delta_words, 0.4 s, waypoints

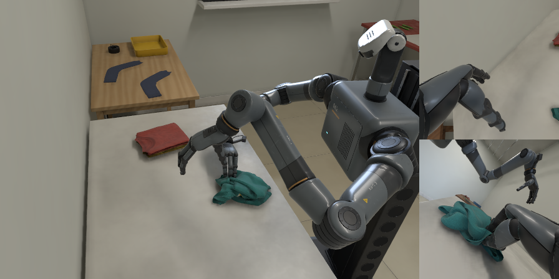R 106 856 966, 5 74 -67, 5 -67 -74, 0, tips 16 33 125, 24 49 125, 6 50 125, -13 48 121. L -7 598 725, 0 100 0, 100 0 9, 96, tips 17 13 122, 29 -106 123, 6 -107 125, -18 -107 121. Base. Camera 1671, 1 58 81, 100 -2 0

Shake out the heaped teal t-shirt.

R up 1 close 1t503528490i499486494m500495497r500500500 B500500500
